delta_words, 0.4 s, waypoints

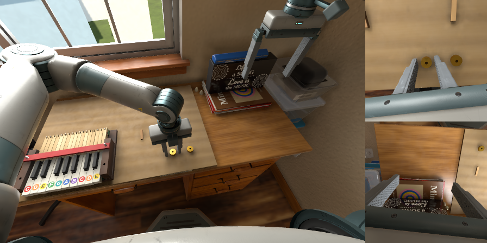R 269 294 420, 0 100 0, -100 0 -8, 128. L -40 547 270, -1 100 0, 97 1 26, 40. Base. Camera 575, 0 79 61, 100 0 0

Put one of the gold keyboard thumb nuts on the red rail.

R right 0 L right 0 tipaway 0 close 25 B500500500
